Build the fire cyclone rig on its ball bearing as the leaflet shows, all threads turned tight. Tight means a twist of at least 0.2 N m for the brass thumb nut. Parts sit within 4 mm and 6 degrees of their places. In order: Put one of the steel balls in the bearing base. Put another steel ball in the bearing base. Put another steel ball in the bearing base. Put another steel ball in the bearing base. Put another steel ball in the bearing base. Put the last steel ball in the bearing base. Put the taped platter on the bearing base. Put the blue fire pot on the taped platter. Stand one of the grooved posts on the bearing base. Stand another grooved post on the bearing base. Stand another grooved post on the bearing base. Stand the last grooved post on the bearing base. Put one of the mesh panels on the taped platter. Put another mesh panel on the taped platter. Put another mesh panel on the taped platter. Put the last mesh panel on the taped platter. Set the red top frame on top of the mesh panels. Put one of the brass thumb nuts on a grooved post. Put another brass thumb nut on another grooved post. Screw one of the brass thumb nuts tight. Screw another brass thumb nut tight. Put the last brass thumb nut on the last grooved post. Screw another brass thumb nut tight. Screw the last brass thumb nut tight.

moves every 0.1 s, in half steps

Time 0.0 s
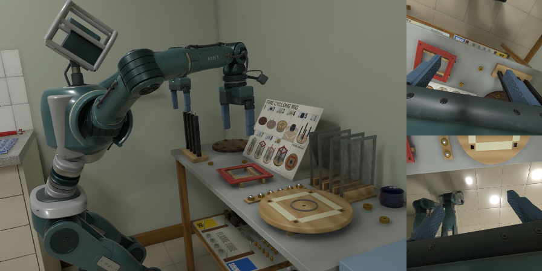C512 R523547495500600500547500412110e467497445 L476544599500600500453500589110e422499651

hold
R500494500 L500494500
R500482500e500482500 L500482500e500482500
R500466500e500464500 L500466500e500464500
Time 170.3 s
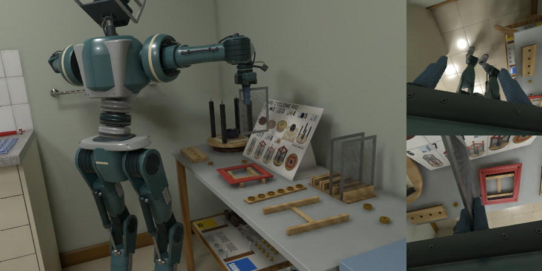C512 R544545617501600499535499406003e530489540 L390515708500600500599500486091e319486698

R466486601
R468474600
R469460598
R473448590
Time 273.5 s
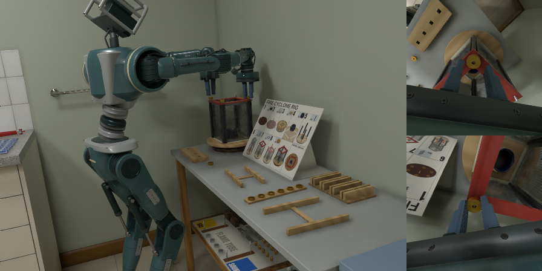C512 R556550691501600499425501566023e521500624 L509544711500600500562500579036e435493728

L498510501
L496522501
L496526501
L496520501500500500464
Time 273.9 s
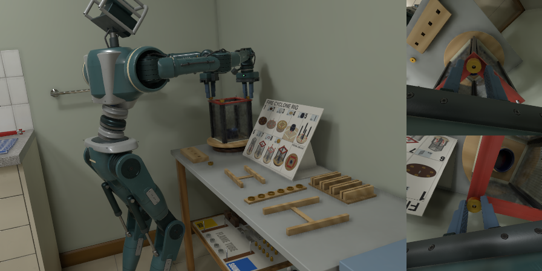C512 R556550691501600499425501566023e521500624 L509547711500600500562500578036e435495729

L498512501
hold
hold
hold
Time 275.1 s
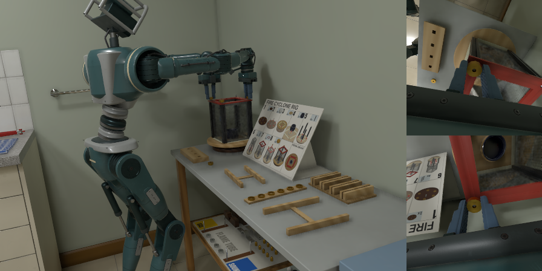C512 R556550691501600499472501596023e521501624 L509549711500600500594500534025e435496729

R498500501500614500500e500496500 L500500500500614500500e500504500
R498500501500614500500 L500500500500614500500
R500500500501616502500 L500500500500616500500
R500500500501614502500 L500500500500616500500
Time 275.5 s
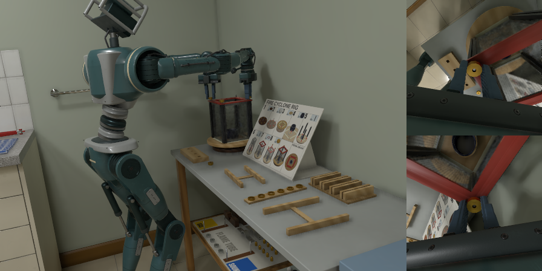C512 R556550691501600499554500584023e521501624 L509549711500600500587500451025e435496729

R498500501501616502500 L500500500500616500500
R498500501501616502500e501498498 L498500501500614500500
R498500501501614502500 L500500500500614500500
R498500501501614502500 L500500500500616500500
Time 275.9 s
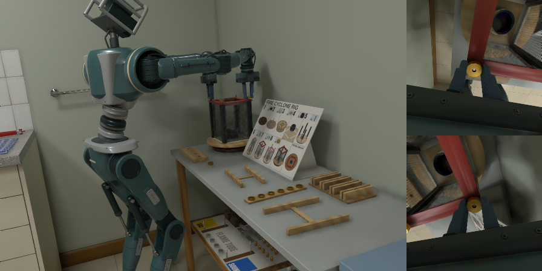C512 R556550691500600500599500513023e521501624 L509549711500600500519500402025e435497729

R498500501501614502500 L500500500500616500500
R498500501501614502500 L500500500500614500500
R500500500501616502500e501498502 L500500500500614500500
R501500502501616502500 L500500500500616500500
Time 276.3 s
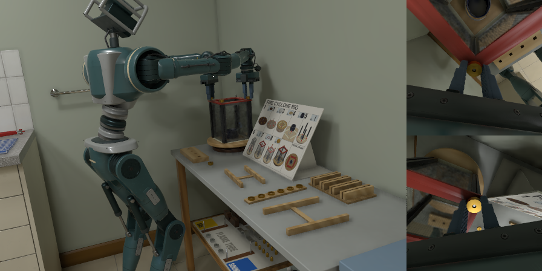C512 R556550691500600500574499433023e521502624 L509549711500600500437500422025e435497729

R501500502501614502500 L500500500500616500500
R498500501501614502500 L500500500500614500500
R498500501501616502500 L500500500500614500500
R500500500500616500500e501500502 L500500500500616500500
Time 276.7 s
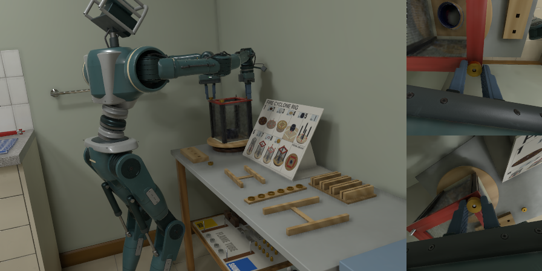C512 R556550691500600500497500400023e520503625 L509549711500600500400500497025e435497729

R500500500500616500500 L500500500500616500500
R500500500501616502500 L500500500500616500500
R500500500501616502500e500498500 L500500500500616500500
R500500500500614500500 L500500500500614500500
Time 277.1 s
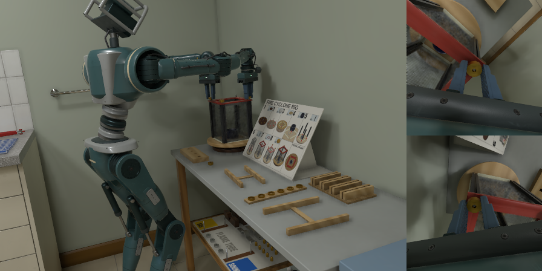C512 R556550691500600500422500437023e520503625 L509549711500600500433500574025e435497729

R500500500500614500500 L500500500500614500500
R499500498500608500512 L500500500500608500510
R500500500500568500500 L500500500500566500500
L500500500500524500500
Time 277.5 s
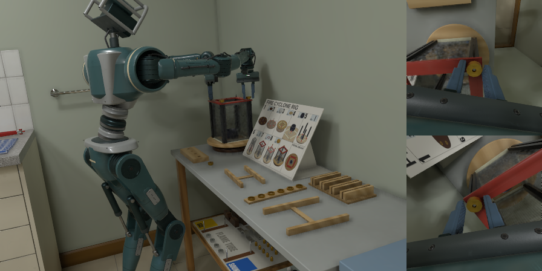C512 R556550691501600499400501504035e520503625 L509549711500600500498500600034e435497729

R500500500500504500500
R500500500500492500500 L500500500500492500500
R500500500500452500500 L500500500500452500500
R500500500500410500500e502490499 L500500500500408500500
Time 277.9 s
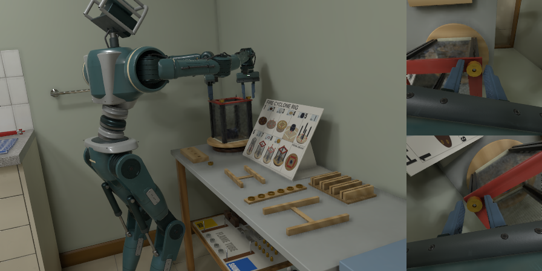C512 R556550691501600500400500491035e520503625 L509549711500600500485500599035e435497729

R500500500500390500500 L500500500500388500500
R500500500500386500500 L500500500500386500500
R498500501500386500500 L500500500500386500500
R500500500500386500500 L500500500500384500500
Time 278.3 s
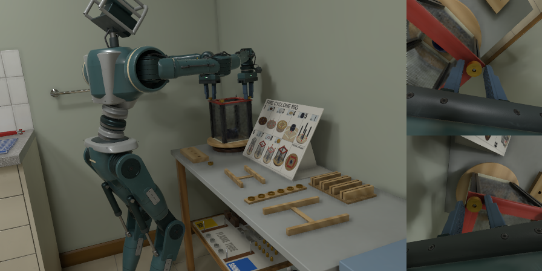C512 R556550691500600500441500420035e521503625 L509549711500600500416500554035e435497729

R500500500499386498500 L500500500500386500500
R500500500499386498500e502494499 L500500500500386500500
R498500501500386500500 L500500500500384500500
R500500500500388500500 L500500500499386498500
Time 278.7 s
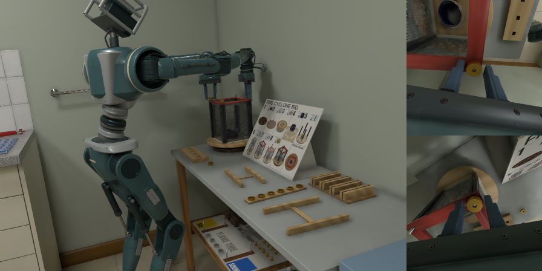C512 R556550691501600500522500402035e521502624 L509549711499600500404499471035e435497729

R500500500498386501500 L500500500499384498500
R500500500498386501500e498492501 L498500501500384500500
R498500501500386500500 L500500500500386500500
R499500498500386500500 L500500500500384500500
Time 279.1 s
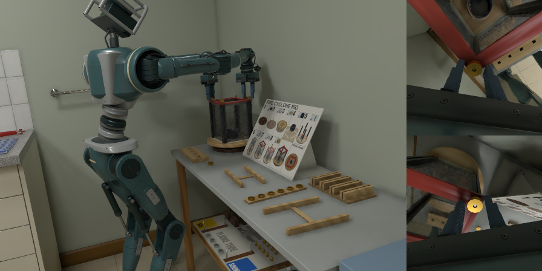C512 R556551691500600499588499453035e521501625 L509549711500600500460500408035e435497729

R499500498500386500500 L500500500500386500500
R500500500500386500500 L500500500500384500500
R500500500500386500500e501494498 L500500500500384500500
R500500500500386500500 L500500500500386500500
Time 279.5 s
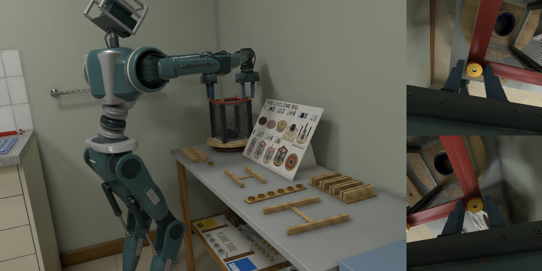C512 R556551691500600499594500535035e521501624 L509549711500600500544500410035e435497729

R502500499500386500500 L500500500500386500500
R500500500500386500500 L500500500500386500500
R500500500499386498500 L500500500500384500500
R502500499499386498500e501494498 L500500500500384500500
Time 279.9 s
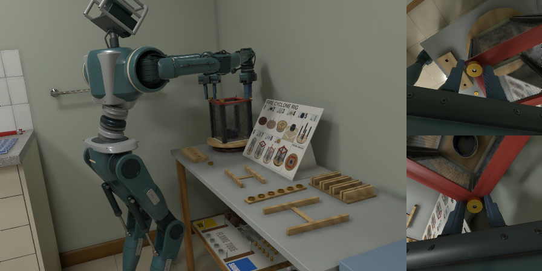C512 R556550691500600499535501594035e521501625 L509549711500600500597500475035e435497729

R502500499500386500500 L500500500500384500500
R502500499500386500500 L500500500500386500500
R500500500500386500500 L500500500500386500500
R500500500500394500500 L500500500500394500500
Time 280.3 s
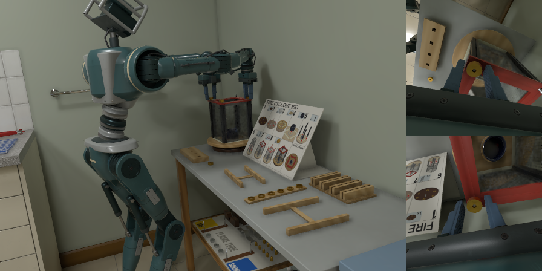C512 R556550691500600499451501587035e521501624 L509549711500600500582500558035e435496729

R500500500500434500500 L500500500500434500500
R500500500500476500500 L500500500500476500500
hold
hold
L500498500
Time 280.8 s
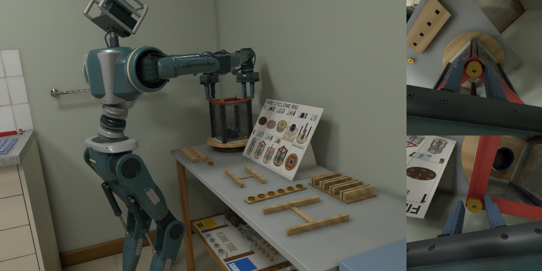C512 R556550691500600499428501569035e521501624 L509549711500600500561500579035e435496729

R499498502500500500465 L501498502500500500465
hold
hold
hold
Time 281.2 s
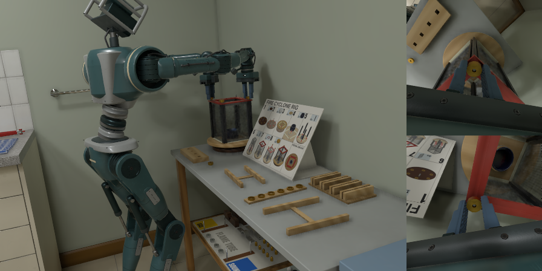C512 R556550691500600499428501569024e521501625 L509549712500600500561500579025e435496729

R500500500500508500500e502494499 L500500500500508500500
R500500500500548500500e501494498 L500500500500548500500
R500500500500592500500 L500500500500590500500
R500500500500612500500 L500500500500610500500
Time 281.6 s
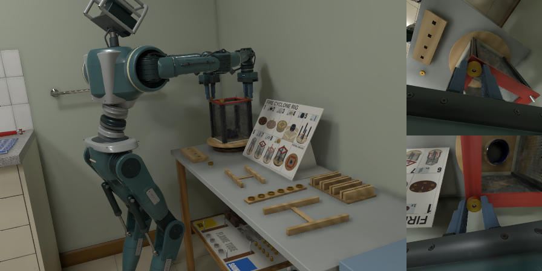C512 R556550691500600499456501590024e521500625 L509549712500600500584500554025e435496729

R500500500500614500500 L500500500500616500500
R500500500500614500500e502498499 L499500498500616500500
R500500500500616500500 L499500498500616500500
R500500500500616500500 L500500500501616502500
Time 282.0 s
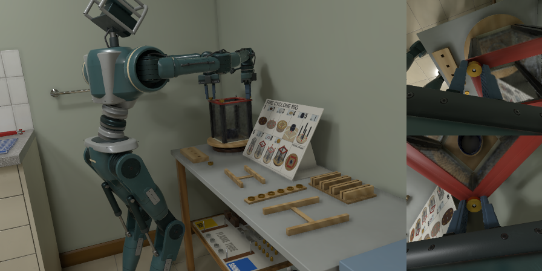C512 R556550691501600499540500592024e521500625 L509549711501600500595499470025e435496729

R500500500500616500500 L500500500501614502500
R500500500500616500500e499500498 L500500500500614500500
R498500501500616500500 L498500501500616500500
R500500500501614502500 L498500501500616500500
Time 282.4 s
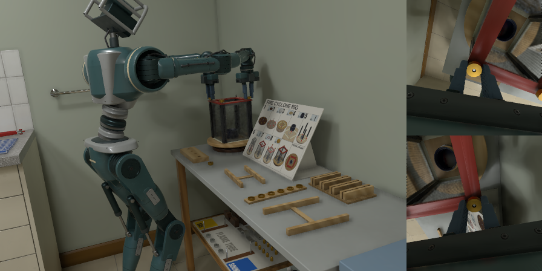C512 R556550691501600499596499529024e521501625 L509549711500600500539500408025e435497729

R500500500501614502500 L500500500500616500500
R500500500500616500500e500498500 L500500500501614502500
R498500501500616500500 L500500500501614502500
R500500500500614500500 L500500500500614500500
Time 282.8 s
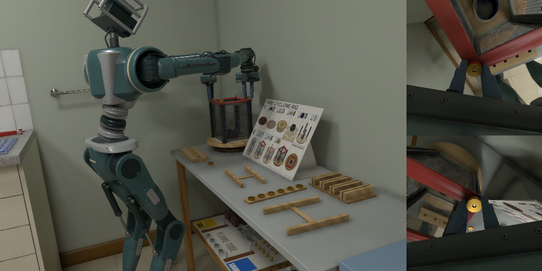C512 R556550691500600499584499446024e520501625 L509549711500600500456500410025e435497729

R500500500500614500500 L500500500500616500500
R500500500502614499500e503500495 L500500500500616500500
R500500500502616499500 L500500500500616500500
R500500500500616500500 L500500500500614500500
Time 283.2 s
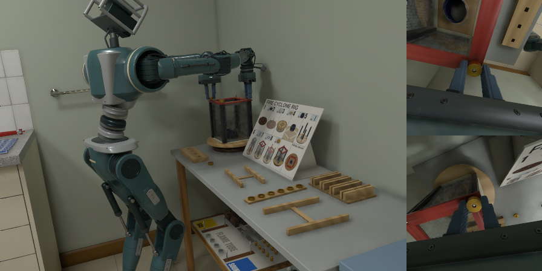C512 R556550691501600499514499401024e521502625 L509549711500600500403500476025e435497729

R498500501500616500500 L501500502500614500500
R498500501502614499500e503498497 L501500502500616500500
R500500500502614499500 L500500500500616500500
R500500500501614502500 L500500500500614500500
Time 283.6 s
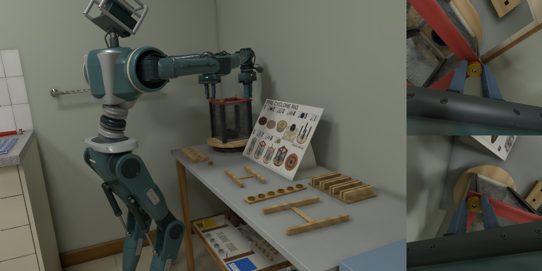C512 R556550691501600499434500425024e521502625 L509549711500600500419500558025e435497729

R500500500501616502500 L500500500500614500500
R500500500500616500500 L500500500500614500500
R500500500500606500511 L500500500500608500510
R500500500500566500500 L500500500500568500500
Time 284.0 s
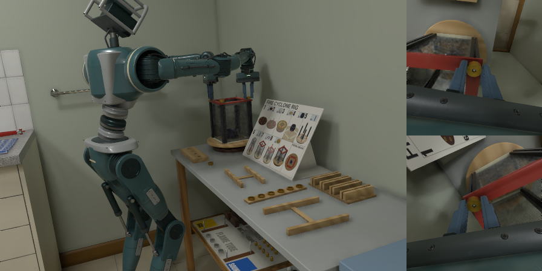C512 R556550691500600500400500500023e520504625 L509549712501600500489500599026e435497729

R500500500500524500500
R500500500500504500500 L500500500501504502500
hold
hold
